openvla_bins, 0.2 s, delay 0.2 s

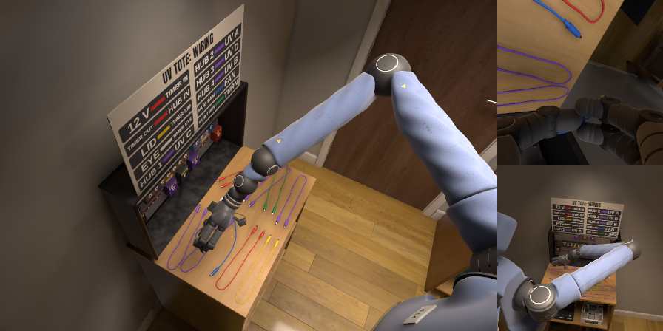R -162 259 1062, -58 78 24, 7 34 -94, 0, tips 0 -10 158, 15 3 159, -15 7 160. Base. Camera 1132, 7 -61 -79

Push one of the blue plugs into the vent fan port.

122 125 130 160 79 129 0 128 128 128 128 128 128 128 128 128 128 128 128
